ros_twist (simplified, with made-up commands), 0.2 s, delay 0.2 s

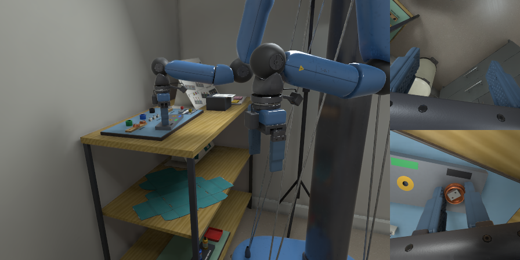R 457 -333 905, 0 0 -100, 7 100 0, 28. L 288 215 939, 0 0 -100, 0 100 0, 94. Base. Camera 578 749 1200, -21 -93 -30, -97 24 -5

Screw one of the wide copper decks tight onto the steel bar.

right_twist: {linear: {x: 0.000, y: -0.002, z: 0.001}, angular: {x: 0.00, y: 0.00, z: 2.02}}
right_gripper: {position: 0.023}
left_twist: {linear: {x: 0.000, y: 0.000, z: 0.000}, angular: {x: 0.00, y: 0.00, z: 0.00}}
left_gripper: {position: 0.094}
cmd_vel: {linear: {x: 0.000, y: 0.000}, angular: {z: 0.00}}
